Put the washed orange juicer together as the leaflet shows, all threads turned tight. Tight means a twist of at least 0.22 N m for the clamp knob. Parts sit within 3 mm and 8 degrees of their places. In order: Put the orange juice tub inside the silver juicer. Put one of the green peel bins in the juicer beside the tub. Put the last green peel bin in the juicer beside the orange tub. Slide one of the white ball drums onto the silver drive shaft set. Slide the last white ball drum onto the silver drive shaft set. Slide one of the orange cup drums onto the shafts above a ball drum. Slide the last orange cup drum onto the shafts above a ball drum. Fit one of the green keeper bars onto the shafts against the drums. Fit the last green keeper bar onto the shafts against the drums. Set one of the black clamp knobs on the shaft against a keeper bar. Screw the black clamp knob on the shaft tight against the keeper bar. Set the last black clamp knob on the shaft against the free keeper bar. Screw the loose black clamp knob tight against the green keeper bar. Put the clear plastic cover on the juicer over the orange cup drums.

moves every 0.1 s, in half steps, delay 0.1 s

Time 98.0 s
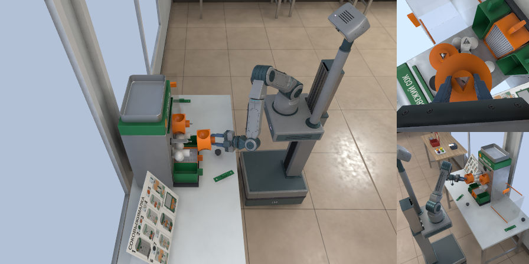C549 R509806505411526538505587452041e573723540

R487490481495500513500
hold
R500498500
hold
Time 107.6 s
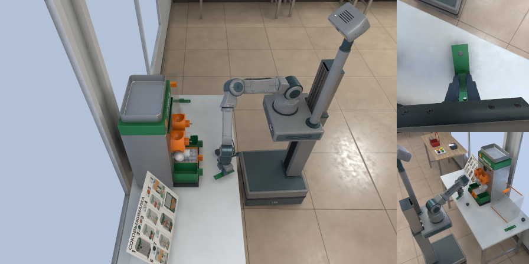C549 R529876495499600500545501411013e542761561

R484468497501510527500
R480464498500510531500
R474462497499512535500
R472460496499512535500
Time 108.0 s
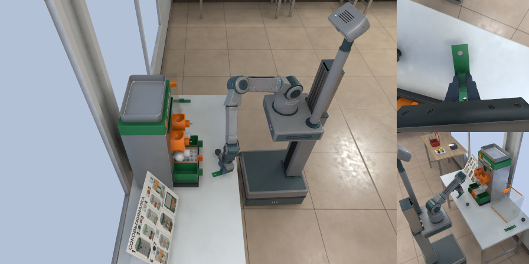C549 R526870494481598501538508408013e547750555

R472458496499512535500
R471456500499512535500e532466472
R471454502499510535500
R467454502499510536500
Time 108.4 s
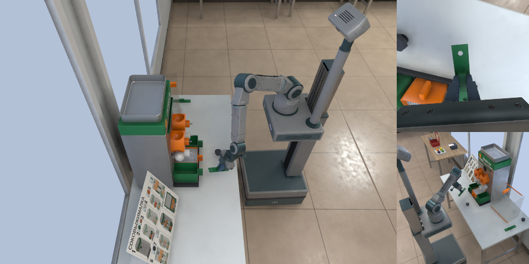C549 R520861494457590503527516405013e555741547

R465454501497508536500
R465456503495508536500
R464456505495508536500
R464458505495508536500
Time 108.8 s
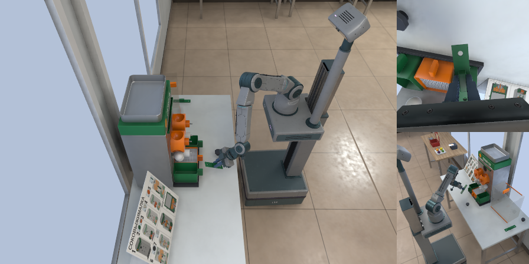C549 R513851494435575504516519403013e560736543

R466456505493506535500
R466454507493504535500
R465452509493504535500
R466452507491504535500
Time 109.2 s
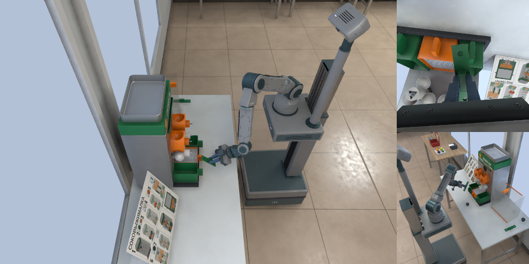C549 R505841495417556504507517402013e563735540

R465454509491502537500
R465456509491502537500
R465456509491502535500
R467452510489500534500
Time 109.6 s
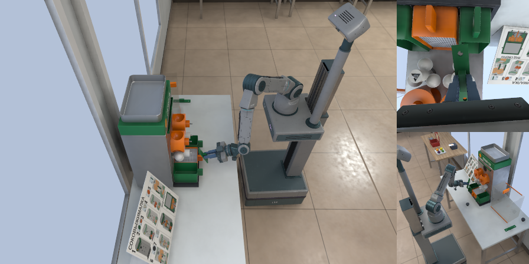C549 R498831497405532503501511401013e563736538

R468448516489500534500
R472448519489500534500
R475462513490500529500
R481478504494500519500
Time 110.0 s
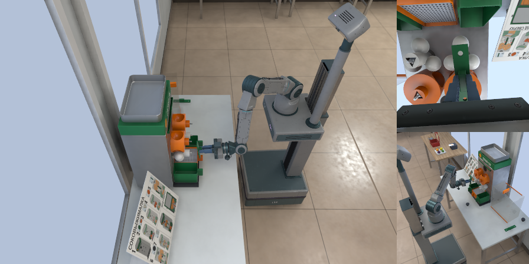C549 R491820500400507501499502400013e562738537

R489490502498500510500
R496496499499500504500
hold
hold
